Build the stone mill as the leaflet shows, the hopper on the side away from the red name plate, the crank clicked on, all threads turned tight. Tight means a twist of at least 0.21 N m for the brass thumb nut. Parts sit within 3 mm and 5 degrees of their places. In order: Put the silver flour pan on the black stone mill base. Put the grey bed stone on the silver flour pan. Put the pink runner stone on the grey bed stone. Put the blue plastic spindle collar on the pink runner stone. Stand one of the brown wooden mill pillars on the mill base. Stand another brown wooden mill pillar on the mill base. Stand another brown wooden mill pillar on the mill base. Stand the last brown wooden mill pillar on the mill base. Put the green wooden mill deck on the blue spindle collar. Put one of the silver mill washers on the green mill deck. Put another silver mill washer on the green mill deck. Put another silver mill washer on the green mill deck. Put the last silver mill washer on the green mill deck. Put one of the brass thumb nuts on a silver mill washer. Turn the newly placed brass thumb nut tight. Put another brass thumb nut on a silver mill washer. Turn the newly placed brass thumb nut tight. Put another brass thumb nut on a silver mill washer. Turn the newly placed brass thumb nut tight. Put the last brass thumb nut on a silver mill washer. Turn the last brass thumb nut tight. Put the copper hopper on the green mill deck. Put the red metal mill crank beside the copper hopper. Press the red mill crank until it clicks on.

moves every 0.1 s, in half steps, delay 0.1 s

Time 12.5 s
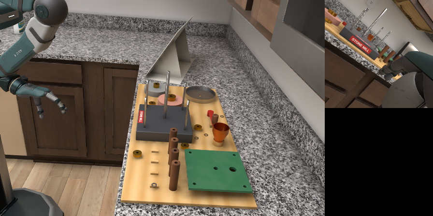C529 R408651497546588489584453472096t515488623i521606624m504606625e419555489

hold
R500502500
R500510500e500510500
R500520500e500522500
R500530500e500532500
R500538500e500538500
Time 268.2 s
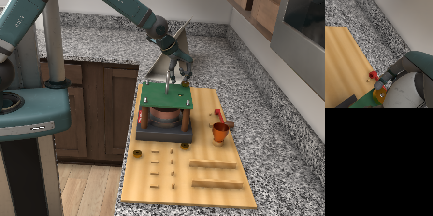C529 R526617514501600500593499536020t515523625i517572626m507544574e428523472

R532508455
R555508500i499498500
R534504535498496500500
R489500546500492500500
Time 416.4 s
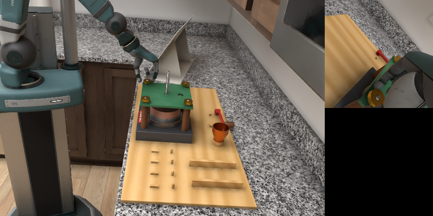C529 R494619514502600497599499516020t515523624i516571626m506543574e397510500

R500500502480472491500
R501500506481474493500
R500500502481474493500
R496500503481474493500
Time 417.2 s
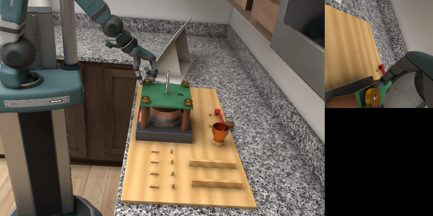C529 R495619514519595474586496551019t515523624i515571625m506543574e396510500

R496500503484480490500
R498502500491488493500
hold
R500500500
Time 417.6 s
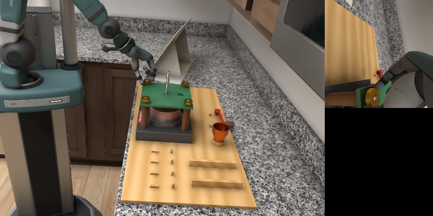C529 R494619514528591468579497561019t515523624i515571625m506543574e395510500

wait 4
R498500500
hold
hold
hold
Rt500505500i500496500
hold
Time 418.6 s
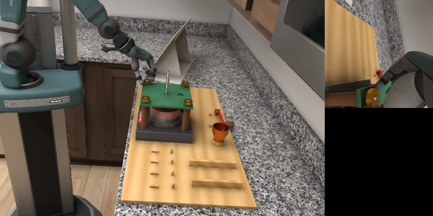C529 R494619514528591469579496561019t515523624i515571625m506543574e395510500

Rt500505500
Rt499500500i500496500
Rt500508498i501493499
Rt502522493i503480494m500500497
Rt503533487i505470487
Rt503532487i505470487m500500497
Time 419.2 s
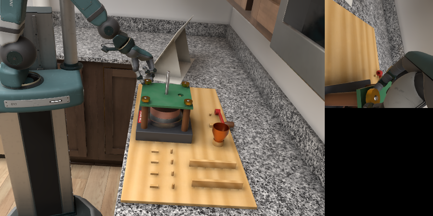C529 R494619514528591469579496561012t516528624i516566625m506543573e395510500

Rt503533486i505469486m500500497
Rt503535485i506467485m500500497
Rt504538482i507464482m500500497
Rt505542479i507461479m500500497
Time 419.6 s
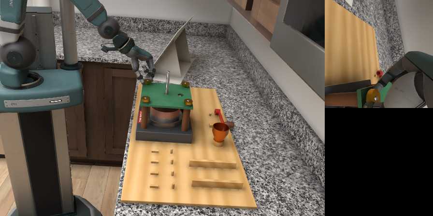C529 R494619514528591469579496561010t516529624i516565625m506544569e395510500

Rm500500497
R502498498502504502500m500500497
R503498495507510505500m500500497
R505498495511514508500
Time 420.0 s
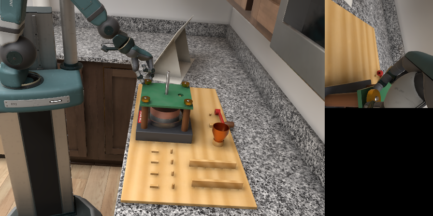C529 R494619514527591469580496559010t515530624i516565625m506544565e395510500

R505498493511516508500
R505498493513516508500t507542478m500501499
R505498491513518506500
R507498491513518506500
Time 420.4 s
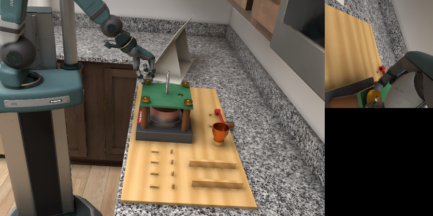C529 R494619514518595475587497550010t513529624i516564625m506544564e396510500

R507498491513520506500
R506498489513520506500
R506498487513520506500
R504498487511518504500
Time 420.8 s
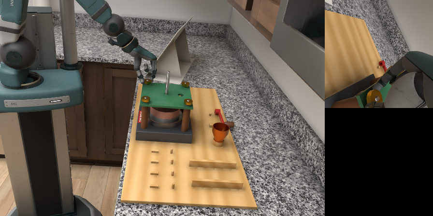C529 R494619514511598482592496538010t513529624i517564625m506545563e397510500

hold
Rt511542478m500501499
hold
hold
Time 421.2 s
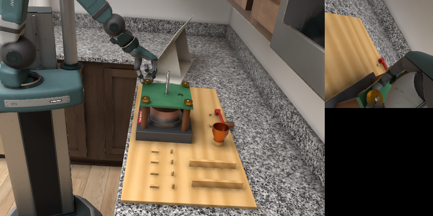C529 R494619514509599485594496533010t513530624i517564625m506545563e397510500

R504498487507512503500
R504498485513520504500
R504498485517524503500
R503498483517526503500
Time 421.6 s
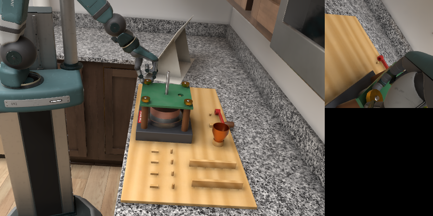C529 R494619514506599490597497525010t515530624i517564625m506546562e397510500

R503498483517526503500
R501498484516524501500
R501500482516524501500
R501500482516524501500
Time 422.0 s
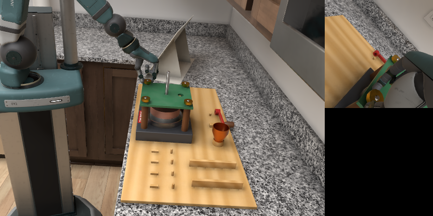C529 R494619514504600501600496509010t514530624i518564625m506546562e397510500

R501498482510518500500
Rt512542478
hold
R498498490500502500500
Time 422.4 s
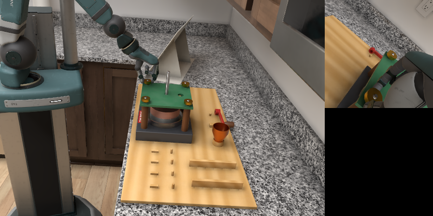C529 R495619513503600507600496500011t516529624i517565625m506546562e397510499

hold
R499500492506508499500
R499500492510516500500
R498498490512518500500
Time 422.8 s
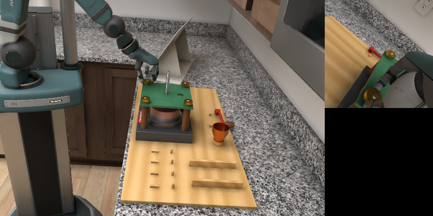C529 R495619513504599509600496497011t517529624i517565625m506546562e397510499

R498500490512518500500
R496500490514518498500
R496500488514518498500
R498500488508512499500
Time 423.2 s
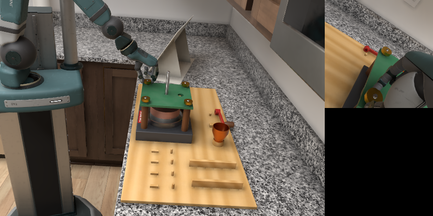C529 R495619513506598517599496485011t514530624i517565625m506546562e397510499

hold
hold
R496500488506510499500
R496500488512516498500
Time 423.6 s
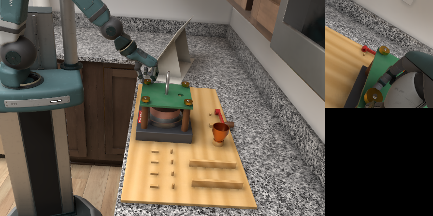C529 R495619513507598520598496482011t514530624i517565625m506546562e396510499

R496500488514520498500t513542477
R496500486514518496500
R494500487514518496500
R494500487514518496500
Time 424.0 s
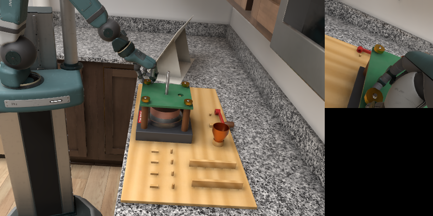C529 R494619513512595528596496471010t512530624i517565625m506546562e396510499

hold
R496500488504506499500t515541478i506461479
hold
hold
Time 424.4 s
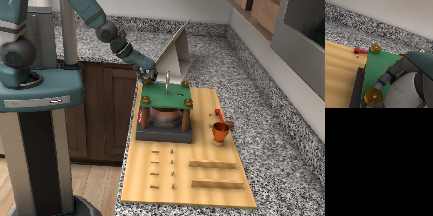C529 R494619513515594531594497465010t513530623i517566625m506546562e395510499

R496500488506510497500
R494500487512516496500t516541478
R494500487515518494500
R494502487515518494500
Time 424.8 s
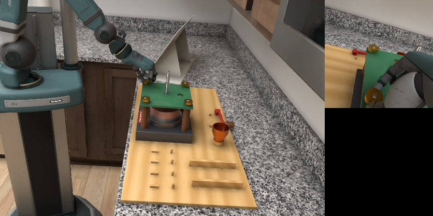C529 R494619513519592535592497460010t513530623i517566625m506546562e395510499

R494502487515516494500
R494502487513516494500
R494500487510512496500
Rt516541477
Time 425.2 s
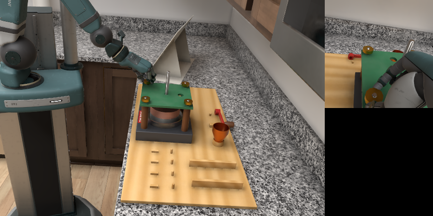C529 R494619513527587542587496452010t513530624i517566625m506546562e395510499

R496500488
hold
R498500498500500500500
hold
Rt517541478
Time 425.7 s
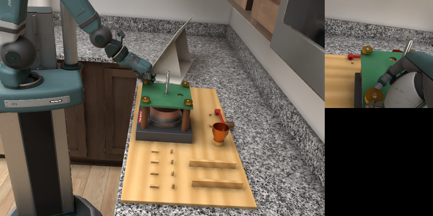C529 R494619513527587542587496451010t513531623i517566625m506546562e395510499

hold
hold
R499500494t516539479i507461479
Rt509520493i502480493
Rt500499500i500501500
